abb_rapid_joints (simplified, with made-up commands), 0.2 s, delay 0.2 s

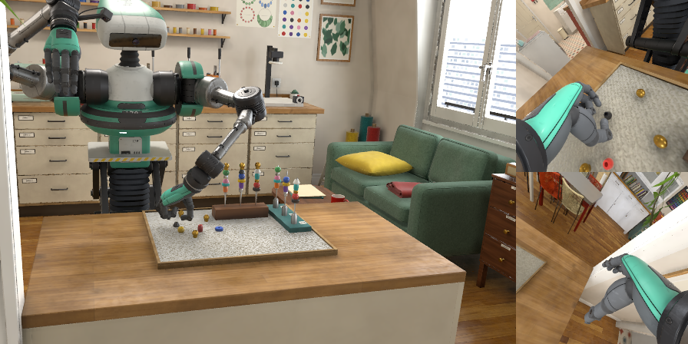R joints 111 41 -69 87 -107 96 -138, 575 -176 424, 0 0 -100, 100 0 0, 96, tips 15 -12 123, 21 106 124, 4 106 125, -13 107 122, -28 104 102. L joints 94 31 -114 74 137 -68 -85, 469 93 30, -16 7 -98, 40 92 0, 15, tips 17 -25 106, 17 -68 108, 6 -43 74, -10 -40 66, -21 -39 59. Torso joints 286. Base. Camera 1923 -144 563, -92 30 -25, 30 95 5
T_ROB_R: MoveAbsJ [111.1,40.5,-68.8,86.8,-106.6,96.0,-137.6], v10, fine, tool0;
T_ROB_R: g_MoveTo 96.0;
T_ROB_R: Set_thumb [14.9,-12.0,123.1];
T_ROB_R: Set_index [21.1,105.7,124.2];
T_ROB_R: Set_middle [3.9,106.3,125.3];
T_ROB_R: Set_ring [-12.5,106.7,121.6];
T_ROB_R: Set_little [-28.2,104.4,102.2];
T_ROB_L: MoveAbsJ [93.9,31.2,-113.6,74.1,137.3,-68.3,-84.8], v10, fine, tool0;
T_ROB_L: g_MoveTo 15.4;
T_ROB_L: Set_thumb [17.3,-25.4,106.2];
T_ROB_L: Set_index [17.0,-68.4,108.1];
T_ROB_L: Set_middle [5.8,-43.4,74.0];
T_ROB_L: Set_ring [-10.0,-39.9,65.8];
T_ROB_L: Set_little [-21.3,-39.3,59.2];
Set_torso [286.0];
Set_base [0.0,0.0,0.0];

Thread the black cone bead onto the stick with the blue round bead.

T_ROB_L: MoveAbsJ [90.7,30.8,-113.3,72.6,136.1,-67.0,-86.4], v80, fine, tool0;
T_ROB_L: g_MoveTo 8.0;
T_ROB_L: Set_thumb [17.3,-30.4,106.2];
T_ROB_L: Set_index [18.0,-63.3,108.1];
T_ROB_L: Set_middle [5.7,-43.4,74.2];
T_ROB_L: Set_ring [-10.0,-39.8,65.8];
T_ROB_L: Set_little [-21.0,-39.2,59.2];
